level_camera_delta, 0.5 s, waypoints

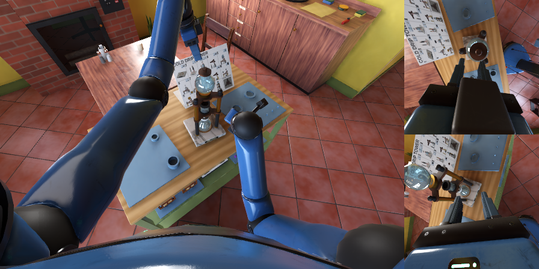R 131 544 420, 5 75 66, 81 35 -47, 45. L -20 408 646, 27 96 11, 14 8 -99, 33. Base. Head 3 57. Camera 917, 0 84 54, 100 0 0

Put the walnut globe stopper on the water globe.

R499500500500500500500 L421466523519487494500 B500500500 E500500
